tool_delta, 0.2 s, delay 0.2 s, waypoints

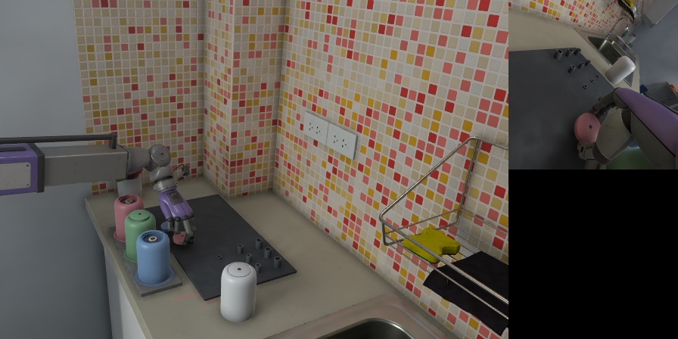R -167 704 1129, 0 100 0, 63 0 -78, 48, tips 15 14 122, 24 77 123, 6 76 123, -8 29 71, -16 30 61. Base. Camera 746, 2 40 92, 100 -5 0

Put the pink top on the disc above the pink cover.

R496496462500500500485t500513498i499493499m500493498r500499496l500500499 B500500500
